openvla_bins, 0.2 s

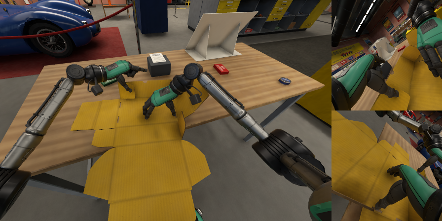R -23 19 505, -6 65 76, -99 7 -14, 96, tips 15 -12 123, 21 105 124, 4 106 126, -13 107 121, -28 104 102. L -130 -137 538, 45 24 86, -65 75 13, 68, tips 19 9 124, 15 -106 124, 6 -44 74, -10 -40 66, -22 -39 60. Base. Head -9 35. Camera 1191, 4 -65 -76

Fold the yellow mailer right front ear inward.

128 128 128 128 128 128 255 128 128 128 128 128 128 128 128 127 128 128 128 128 128 128 128 128 128 128 128 128 178 127 127 128 128 128 128 128 128 128 128 128 128 128 128 128 128 128 128 128 128
